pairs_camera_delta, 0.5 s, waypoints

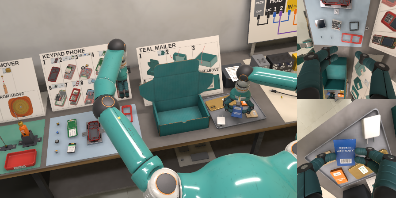R 418 59 1416, 5 72 69, -95 -17 25, 40, tips 0 -32 131, 12 26 131, -12 26 131. L -113 -37 1360, 6 72 69, -18 -67 72, 42, tips 0 30 145, 12 -29 146, -12 -29 146. Base. Camera 1096, -6 -72 -69

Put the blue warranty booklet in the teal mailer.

R: position x=-58 y=-42 z=-43 rotation rx=+0.9 ry=+14.6 rz=+14.2 grip=-15 thumb thumb_x=+0 thumb_y=+6 thumb_z=-3 index index_x=+0 index_y=-5 index_z=-2 middle middle_x=+0 middle_y=-5 middle_z=-2 | L: position x=+0 y=+0 z=+0 rotation rx=+0.0 ry=+0.4 rz=-0.5 grip=-1 thumb thumb_x=+0 thumb_y=+0 thumb_z=+0 index index_x=+0 index_y=-1 index_z=+1 middle middle_x=+0 middle_y=-1 middle_z=+1 | base forward=+0 left=+0 turn_left=+0.0
